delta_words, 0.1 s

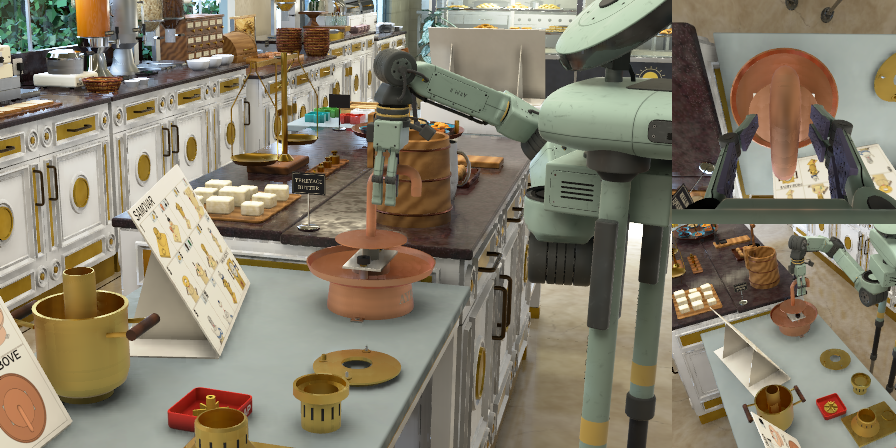R 106 431 1927, -3 100 1, -29 0 -96, 65. Base. Camera 668, 0 25 97, 100 0 0

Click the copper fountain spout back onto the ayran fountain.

R right 51 up 14 near 15 tipaway 1 tipleft 2 open 25 B500500500
